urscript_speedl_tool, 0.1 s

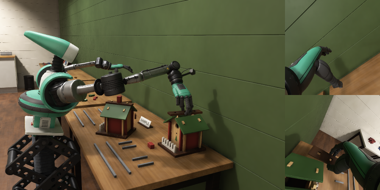R 214 336 1128, 8 100 3, 30 1 -96, 33, tips 15 22 124, 24 70 126, 6 70 125, -10 42 56, -22 41 51. L -126 286 1839, 52 84 16, -80 55 -25, 96, tips 15 18 120, 21 -111 122, 4 -111 123, -13 -112 119, -28 -109 99. Base. Camera 576, 0 23 97, 100 -2 0

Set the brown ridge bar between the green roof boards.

speedl(in_tool([0.107, -0.156, -0.129, 0.02, 0.00, -0.24]), a=5) # right
rq_move(207) # right
set_thumb([0.000, 0.000, 0.000]) # right
set_index([0.000, 0.000, 0.000]) # right
set_middle([0.000, 0.000, 0.000]) # right
set_ring([0.000, 0.000, 0.000]) # right
set_little([0.000, 0.000, 0.000]) # right
speedl(in_tool([0.000, 0.000, 0.000, 0.00, 0.00, 0.00]), a=5) # left
rq_move(0) # left
set_thumb([0.000, 0.000, 0.000]) # left
set_index([0.000, 0.000, 0.000]) # left
set_middle([0.000, 0.000, 0.000]) # left
set_ring([0.000, 0.000, 0.000]) # left
set_little([0.000, 0.000, 0.000]) # left
set_base([0.000, 0.000, 0.00])
